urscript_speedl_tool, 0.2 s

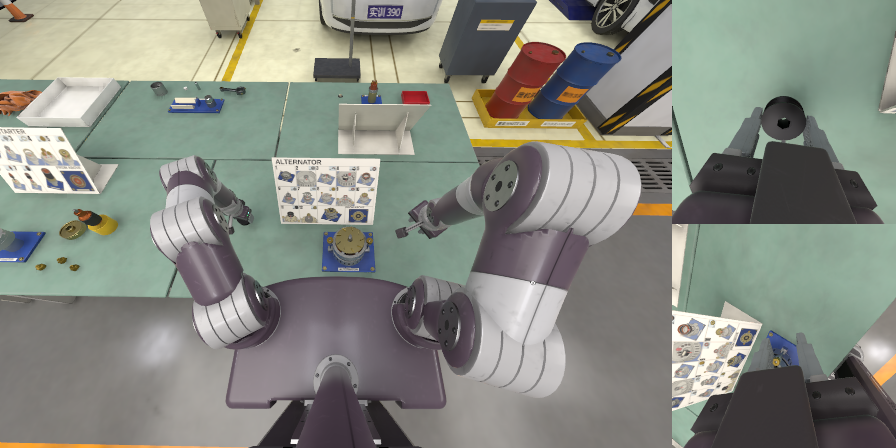R 261 629 334, 9 93 35, 60 23 -77, 35. L -400 845 480, -12 96 24, 96 17 -20, 60. Base. Head 0 62. Camera 910, 0 88 47, 100 0 0

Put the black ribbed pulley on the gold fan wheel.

speedl(in_tool([0.002, 0.004, 0.000, 0.00, 0.00, 0.00]), a=5) # right
rq_move(159) # right
speedl(in_tool([0.018, 0.100, -0.058, 0.20, 0.33, 0.19]), a=5) # left
rq_move(121) # left
set_base([0.000, 0.000, 0.00])
set_head([0.00, 0.00])
